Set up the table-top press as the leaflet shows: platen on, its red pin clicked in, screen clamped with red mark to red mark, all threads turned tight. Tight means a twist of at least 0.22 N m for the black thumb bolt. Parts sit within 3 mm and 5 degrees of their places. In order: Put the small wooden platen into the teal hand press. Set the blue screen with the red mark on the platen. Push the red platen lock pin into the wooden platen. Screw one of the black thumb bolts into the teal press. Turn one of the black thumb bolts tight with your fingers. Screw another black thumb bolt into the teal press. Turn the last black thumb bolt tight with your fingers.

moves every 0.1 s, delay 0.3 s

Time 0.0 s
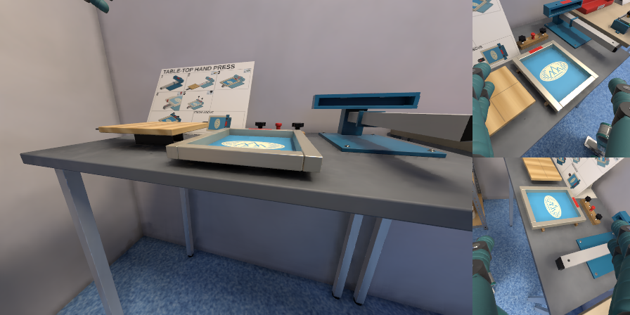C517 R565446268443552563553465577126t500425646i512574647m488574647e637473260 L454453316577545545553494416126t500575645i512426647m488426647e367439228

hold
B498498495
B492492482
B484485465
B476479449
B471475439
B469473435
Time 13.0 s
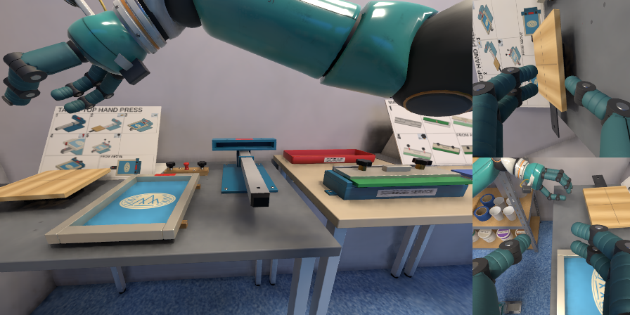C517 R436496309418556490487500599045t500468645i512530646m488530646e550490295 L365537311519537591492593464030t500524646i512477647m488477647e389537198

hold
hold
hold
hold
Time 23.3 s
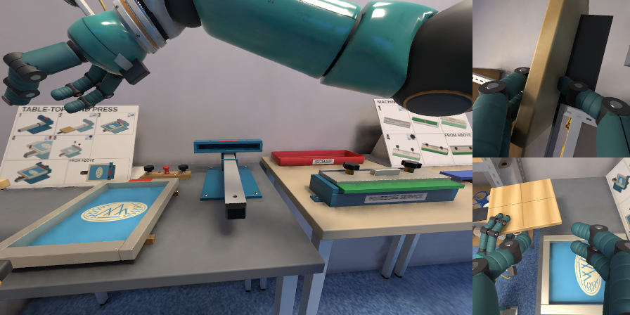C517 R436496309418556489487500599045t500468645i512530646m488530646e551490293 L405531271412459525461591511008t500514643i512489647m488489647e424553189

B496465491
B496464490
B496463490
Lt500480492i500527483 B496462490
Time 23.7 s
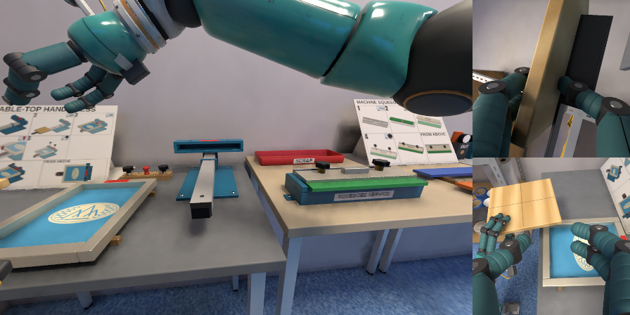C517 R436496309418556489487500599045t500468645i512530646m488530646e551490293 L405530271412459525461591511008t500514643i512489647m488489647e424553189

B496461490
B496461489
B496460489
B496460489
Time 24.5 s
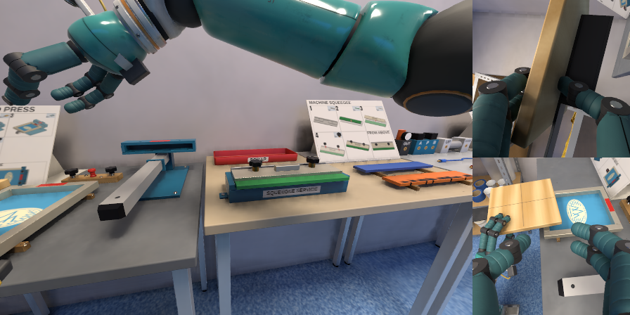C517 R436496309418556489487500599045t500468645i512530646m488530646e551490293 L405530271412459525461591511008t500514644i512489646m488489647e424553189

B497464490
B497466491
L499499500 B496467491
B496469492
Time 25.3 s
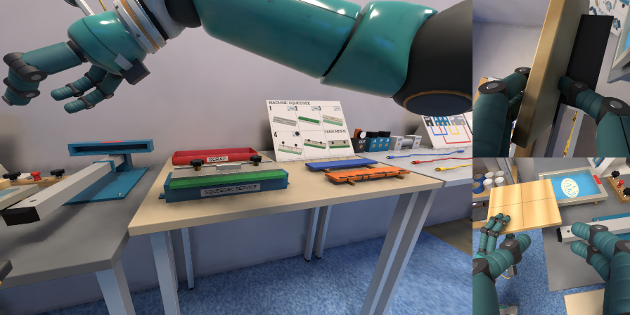C517 R436496309418556489487500599045t500468645i512530646m488530646e551490293 L405530271412459524461591511008t500515644i512490646m488489647e424554189

B498480495
Lm500528482 B498483496
B499486496
B499489497
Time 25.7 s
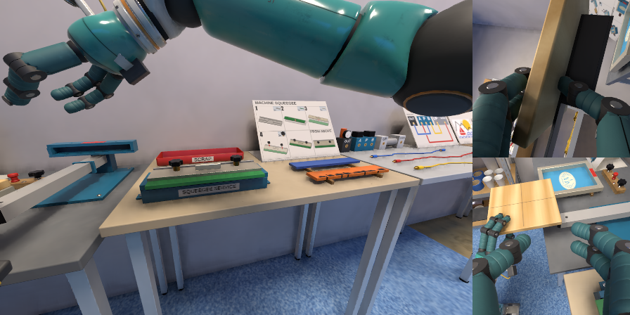C517 R436496309418556489487500599045t500468645i512530646m488530646e551490293 L405530271412459525461591511008t500515644i512490646m488489647e424553189

B499492498
B499495499
hold
hold
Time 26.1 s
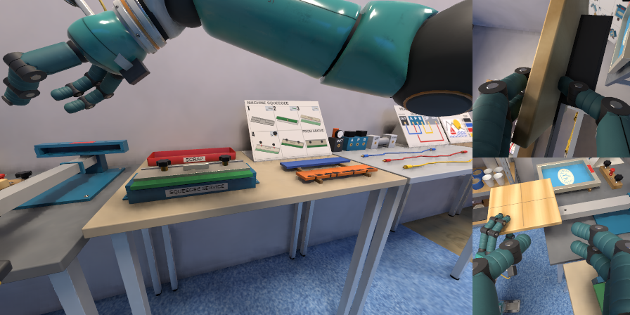C517 R436496309418556489487500599045t500468645i512530646m488530646e551490293 L405530271412459525461591511008t500515644i512490646m488489646e424553189

hold
hold
hold
L499505505
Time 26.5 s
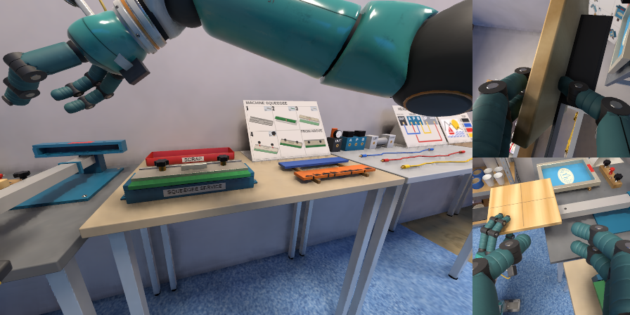C517 R436496309418556489487500599045t500468645i512530646m488530646e551490293 L405531271412459525461591511008t500515644i512490646m488489646e424553189

L498511511500500500500
L497513514
L497513514
L497513513
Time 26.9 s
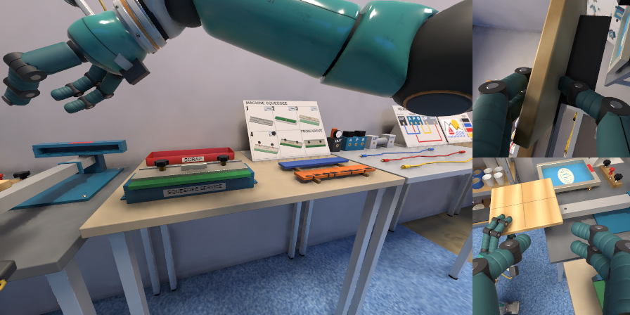C517 R436496309418556489487500599045t500468645i512530646m488530646e551490293 L405533273412460525461592511008t500515644i512490646m488490646e425554191

L497511512500500500500
L498506507
L500502502
L501499500501500501500
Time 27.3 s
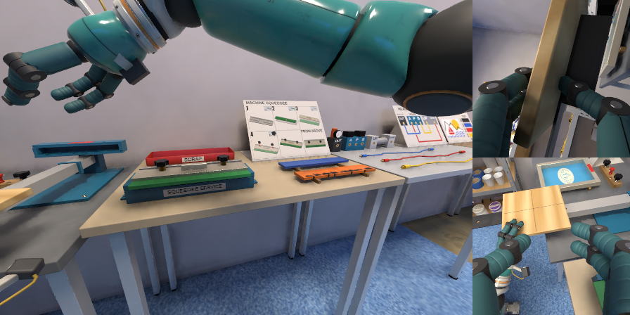C517 R436496309418556489487500599045t500468645i512530646m488530646e551490293 L403539279411461525462592510008t500515644i512490646m488490646e426555196

hold
hold
L499499501501499500500
L498498503501499499500
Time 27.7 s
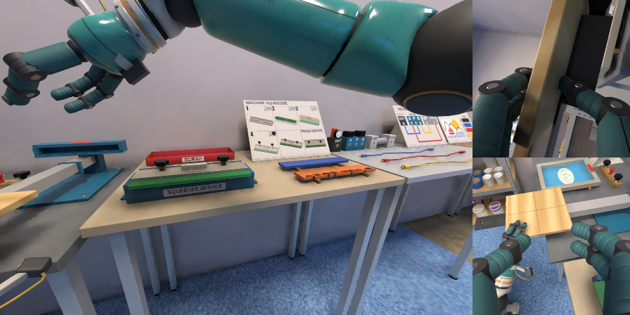C517 R436496309418556489487500599045t500468645i512530646m488530646e551490293 L403540280411461525463592510008t500515644i512490646m488490646e426555197

L498498505
L498498505501500500500
L498499505
L498498505
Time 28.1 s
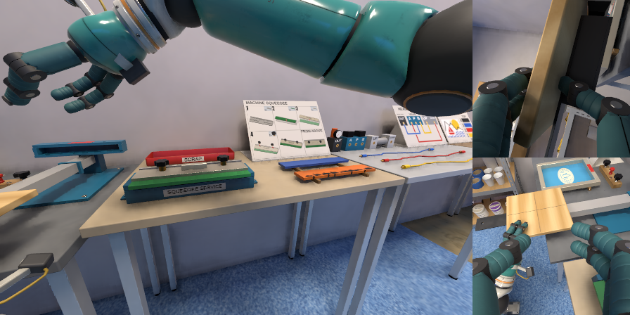C517 R436496309418556489487500599045t500468645i512530646m488530646e551490293 L403540281410463524464593510008t500515644i512490646m488490646e427555198

L499498505
L499499505
L499499504
L499498504
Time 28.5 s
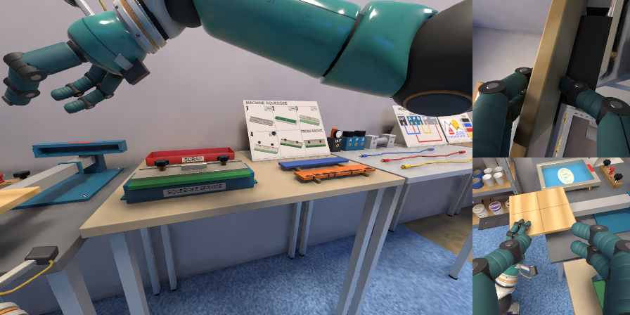C517 R436496309418556489487500599045t500468645i512530646m488530646e551490293 L402540283410464523465593511008t500515644i512490646m488490646e427555200

L499498505e496499506
L498499505e496499507
L498499505e498499505
L499499504e499500504
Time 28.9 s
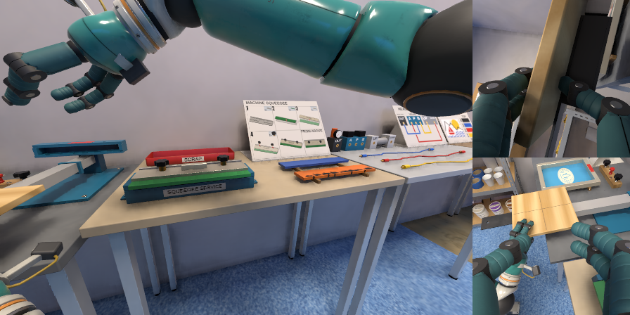C517 R436496309418556489487500599045t500468645i512530646m488530646e551490293 L401540285410464523465593511009t500515644i512490646m488490646e427555202

L499498503e499500503
Le498500502
L500498500
hold
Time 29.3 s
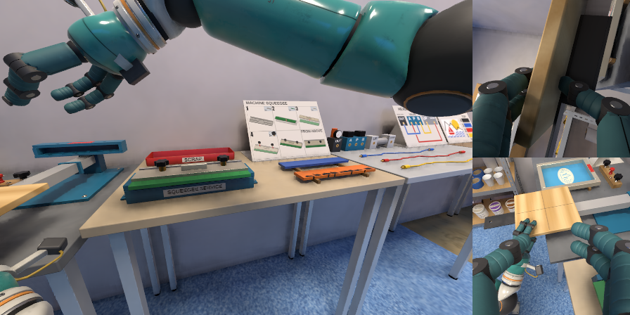C517 R436497309418556489487500599045t500468645i512530646m488530646e551490293 L401540287410464523465593510008t500515644i512490646m488490646e427555203

hold
hold
R507508501495506496500 L498499507
R514516502491512492500 L496499514
R517519503489514490500 L495498518
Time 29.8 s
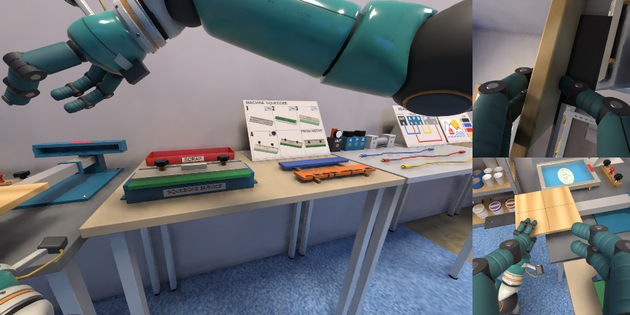C517 R436496309418556489487500599045t500468645i512530646m488530646e551489293 L401540287410464523465593511009t500515644i512490646m488490646e426555203

R518518502489514490500 L495498518500500498500
R518517502490515490500 L494497521498500493500
R518517502490516491500 L494496524497500489500e505498519
R518516503490516491500 L493497525496501487500e506498521
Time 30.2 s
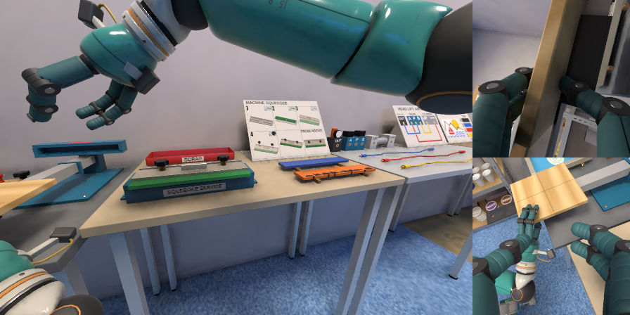C517 R443504310424565496508515599045t500468645i512530646m488530646e556489294 L399540294409465523467594510008t500515644i512490646m488490646e427555209

R519516503491516491500 L492497526495501485500t500477490i500525484e508497522
R519515502492517492500 L492497528495501484500e509496525
R520514502492517492500 L492497529496500484500t500475489i500523485m500525484e509494528
R521514503492517492500 L491498531495500485500e508493530
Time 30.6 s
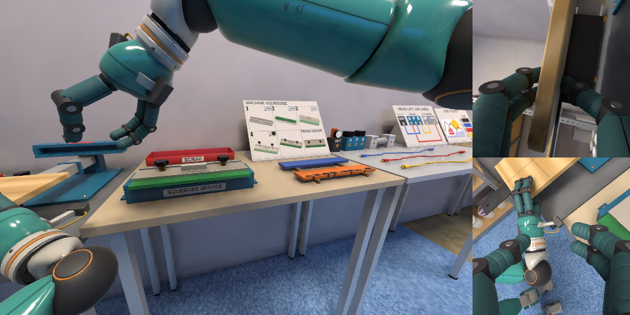C517 R451511312434575504534526590045t500468645i512530646m488530646e560488294 L395539304404486525487599505008t500517645i512492644m488492645e430554218

R520512503493518493500 L490498533495501484500t500473487i500521487m500523486e507490532
R521513503493518493500 L489499533496501485500e506488533
R521512502493518493500 L489499533497501487500t500471486i500519489m500521488e504486534
R522512503494519493500 L490500533497501490500e501484532
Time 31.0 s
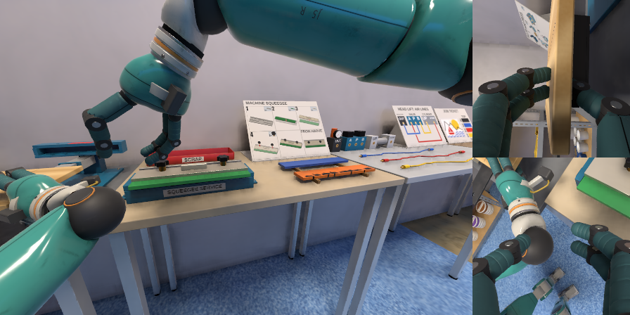C517 R460517313445582511560530574045t500468645i512530646m488530646e564487294 L391538317404511525511599498007t500518646i512494642m488494643e433550232

R522510502495519494500 L490500534498501494500e499483531
R522509502496519494500 L490501533t500470485i500518491m500520490e498483528
R523510502496520494500 L491501530500500499500e498484525
R522508502497520495500 L493501524e498486520
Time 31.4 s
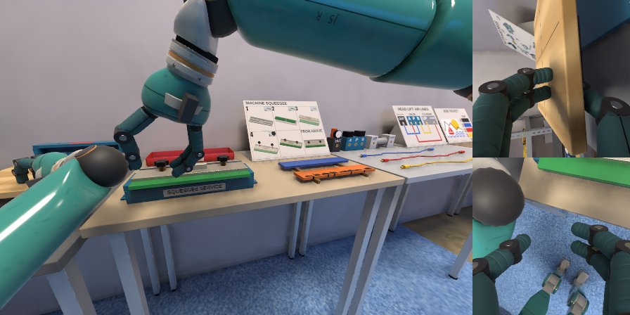C517 R470522314457588518580529552045t500468645i512530646m488530646e568487294 L387538331407526525526596494007t500519647i512495642m488495642e434544246

R522508502497520495500 L494501521
R523507502498519495500 L494501518t500469484i500517492m500519490
R522506501498518496500 L495501515
R513503501499512498500 L497501509
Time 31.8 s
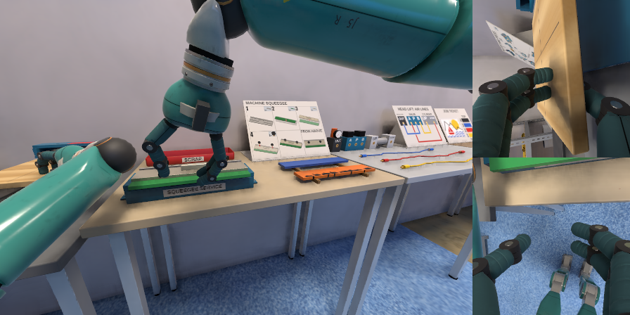C517 R481526315470592525594524524045t500468645i512530646m488530646e571486294 L384538342407527525526596494008t500519647i512495642m488494642e433537255

R504501501500504499500
hold
Lt500468483i500516492m500518491
hold
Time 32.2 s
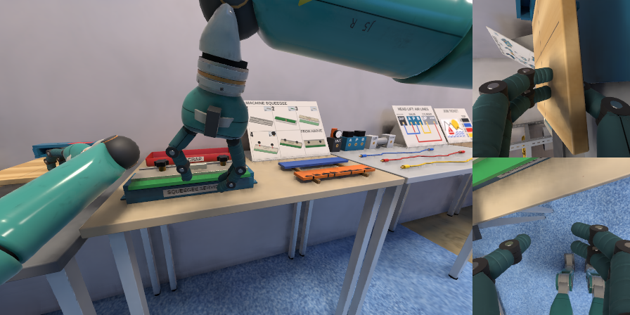C517 R487528316478593528598521506045t500468645i512530646m488530646e573486294 L383538346407527525526596494008t500519647i512495642m488494642e433535258

hold
hold
R499499501
Li500515493m500517492
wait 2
L499501502
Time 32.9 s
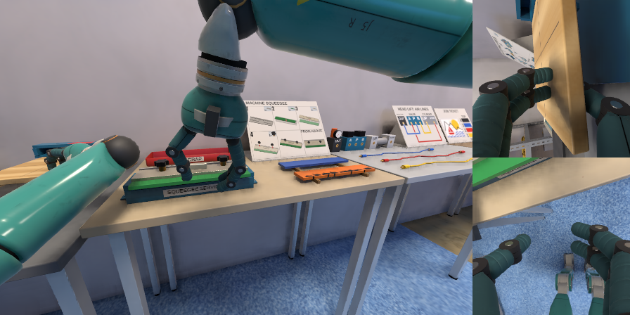C517 R487528316478593528598521507045t500468645i512530646m488530646e573486294 L383538346407527525526596494008t500519647i512495642m488494642e433535258

L498501504t500467482i500515494
L498501505
L497501506
L497500506
L497501506
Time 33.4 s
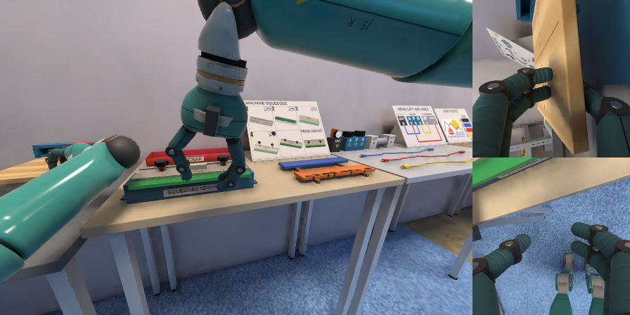C517 R487528316478593528598521507045t500468645i512530646m488530646e573486294 L383538347407527525526596494008t500519647i512495642m488494642e433534259

L499500500500500501500t500468482i500514494m500516493
L499500500501501500500
Lt500467481
hold
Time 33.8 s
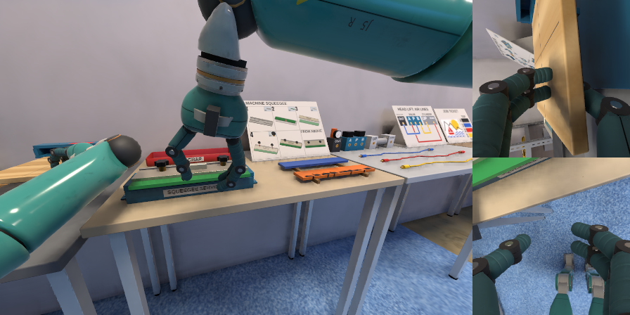C517 R487528316478593528598521507045t500468645i512530646m488530646e573486294 L383538348407526525526596494008t500519646i512494643m488494643e433533260

L499500501500500500500
hold
L500500500500500501500
hold
Lm500515494
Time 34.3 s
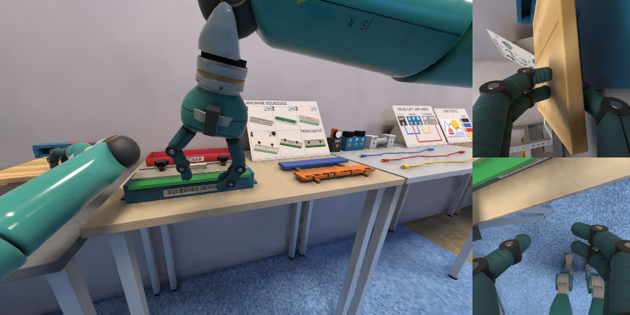C517 R487528316478593528598521507045t500468645i512530646m488530646e573486294 L383538348407527525526596494008t500518646i512494643m488494643e433534259

hold
L500499500500500501500
hold
Lt500467480i500514495
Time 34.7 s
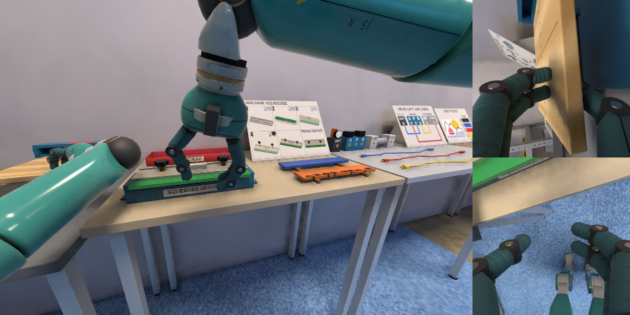C517 R487528316478593528598521507045t500468645i512530646m488530646e573486294 L383538348407526525525597494008t500518646i512494643m488494643e433534259

hold
L500501500500500499500t500471484i500512495m500513495
Lt500487495i500506498m500506498
Lt500501500i500500499m500501500
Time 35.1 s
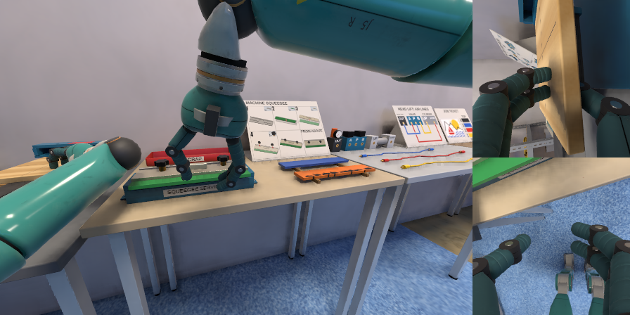C517 R487528316478593528598521507045t500468645i512530646m488530646e573486294 L383538348406525525524597494008t500518646i512494643m488493643e433534259

Lt500502500i500499500m500499500
Lt500503500i500497500m500497500
Lt500503499i500496500m500496500
Li500491501m500491501
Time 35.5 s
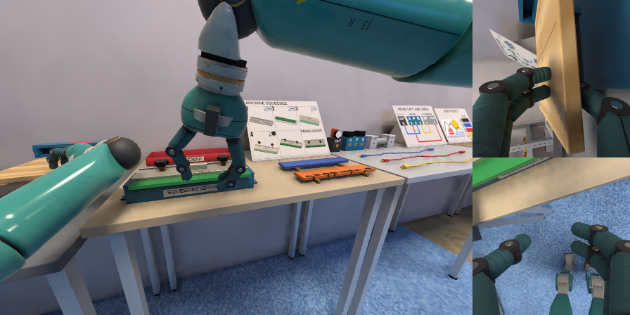C517 R487528316478593528598521507045t500468645i512530646m488530646e573486294 L383538348407525525524597494011t500521647i512493644m488493644e433534259

Lt500501499i500491502m500491502
L501500500500500499500i500491502m500491502
L514500496500500497500t500503500i500490502m500490502
L530501491
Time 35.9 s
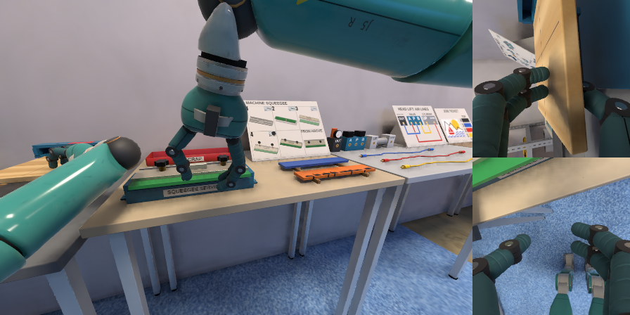C517 R487528316478593528598521507045t500468645i512530646m488530646e573486294 L383538348407525525525597494020t500524646i512487644m488487644e433534259

L539501488t500502500
L541498488t500502500i500496501m500497501
L535486489t500503500i500496500m500496500
L528471491500501500500
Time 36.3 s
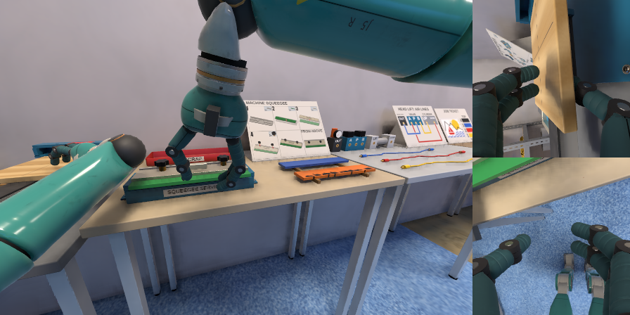C517 R487528316478593528598521507045t500468645i512530646m488530646e573486294 L391539345407528526528596494032t500526646i512477646m488477646e439536257

L522469490503508501500e502508490
L517477488506517503500e490520473
L512488486508526505500i500499500e478530455
L509493485510532506500e467530443
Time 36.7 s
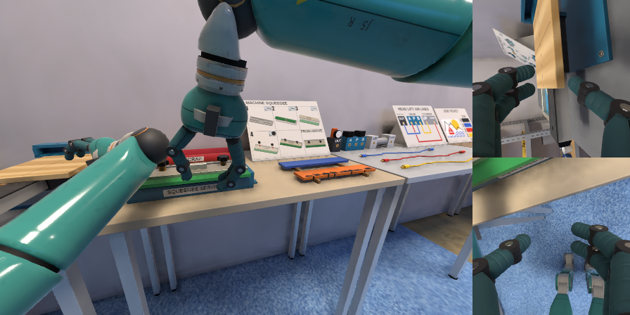C517 R487528316478593528598521507045t500468645i512530646m488530646e573486294 L406530341408528528527596495039t500529646i512473646m488473646e445538254

L509497484511535506500e456525437
L510496485512536506500
L510498486512535506500
L509498486512536506500
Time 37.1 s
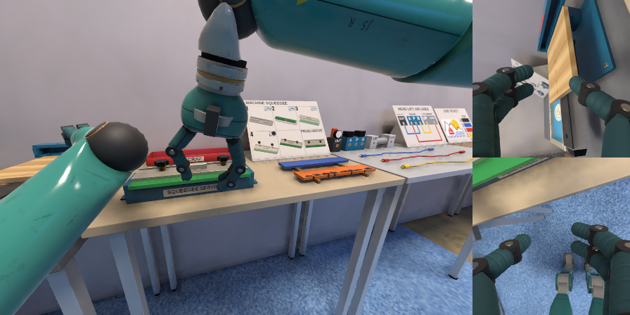C517 R487528316478593528598521507045t500468645i512530646m488530646e573486294 L411525336426516565519598498040t500529646i512472646m488472646e432550231

L509499487512536506500
L508499487512536505500e449478457
L507498489511534505500
L506498490510531505500
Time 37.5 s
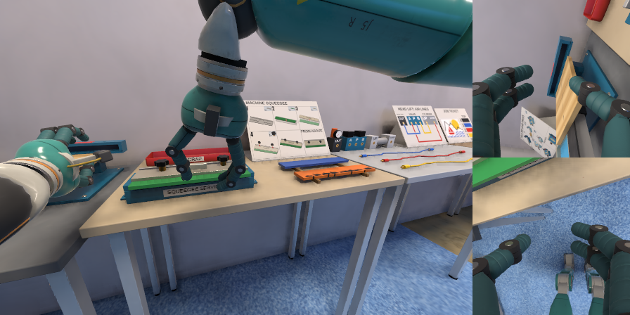C517 R487528316478593528598521507045t500468645i512530646m488530646e573486294 L417523331469496595511599507040t500529646i512472646m488472646e407548207

L505499492509530505500
L505501492508529505500e508505501
L505500492508528505500t500502500i500498500m500497500e508505511
L506501491503524511500t500503500
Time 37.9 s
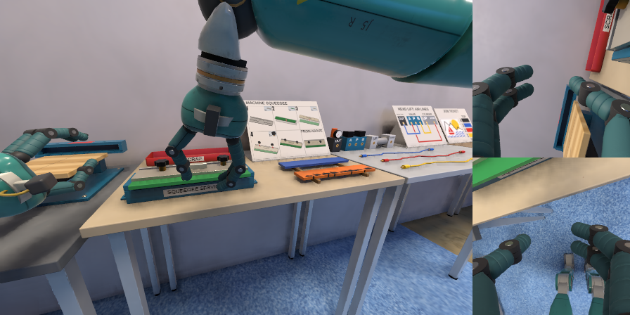C517 R487528316478593528598521507045t500468645i512530646m488530646e573486294 L421521326517480597510598518040t500529646i512472646m488472646e398543197

L506500491497520520500i500498500
L506502492490514527500t500501500
L506503492487509531500e444441507
L507504493486506533500e454438512
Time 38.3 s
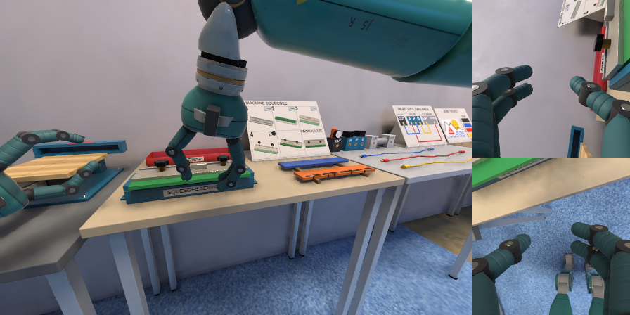C517 R487528316478593528598521507045t500468645i512530646m488530646e573486294 L424521322554479581505598522044t500531646i512471646m488470646e391538201

L507504494486505533500e459428519
L507502494486506533500e466418527
L507504493485506534500e479426533
L506503493485506535500
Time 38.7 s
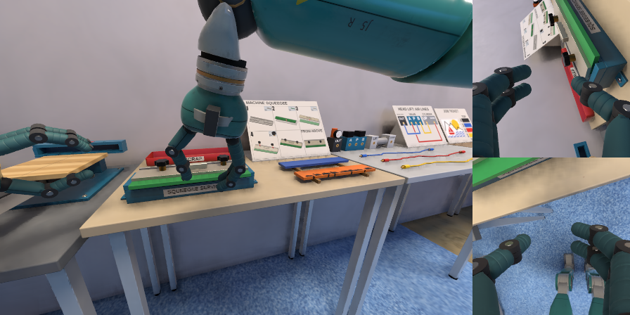C517 R487528316478593528598521507045t500468645i512530646m488530646e573486294 L428523319564523573462592504045t500532646i512470646m488469646e369510206

L505504494485505534500
L505503495486505534500
L507504495486505534500
L509503495485506534500
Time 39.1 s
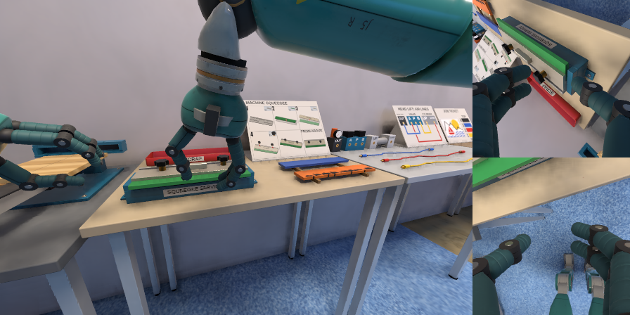C517 R487528316478593528598521506045t500468645i512530646m488530646e573486294 L431525316547567557422562492045t500531646i512470646m488469646e364486221

L509503496485506534500
L507502497490504525500e526493545
L504501498495502511500
hold
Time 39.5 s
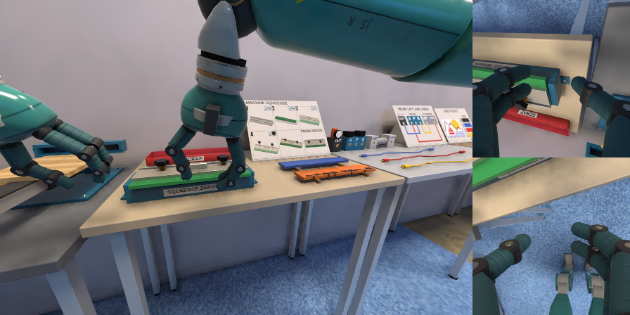C517 R487527316478593528598521507045t500468645i512530646m488530646e573486294 L434527313511593536402515491045t500531646i512470646m488469646e374485246

hold
hold
hold
hold
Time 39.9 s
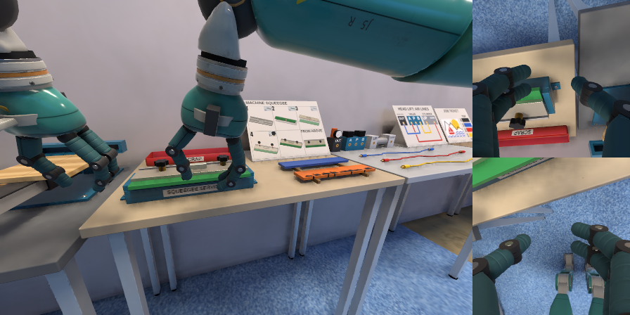C517 R487528316478593528598521507045t500468645i512530646m488530646e573486294 L435528312496596529400498493045t500531646i512470646m488469646e377483252

L501500500
hold
hold
hold
hold
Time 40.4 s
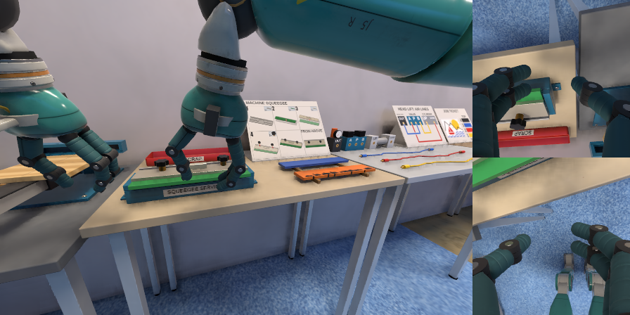C517 R487528316478593528598521507045t500468645i512530646m488530646e573486294 L435528312497596529400499493045t500531646i512470646m488469646e377483252

B501503501
B501506501
B502508502
B503511503
B503513503
B504516503
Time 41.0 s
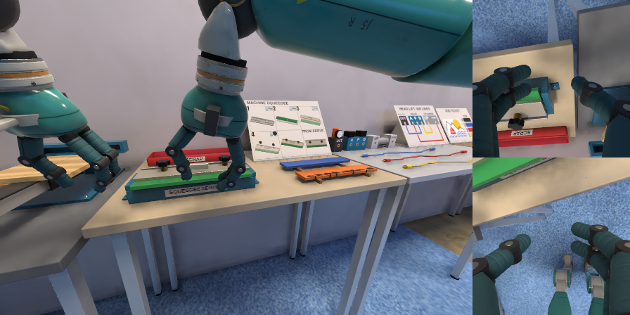C517 R487528316478593528598521507045t500468645i512530646m488530646e573486294 L435528312497596529400499493045t500531646i512470646m488469646e377483252

B504518504
B505520505
B505523506
B506525507
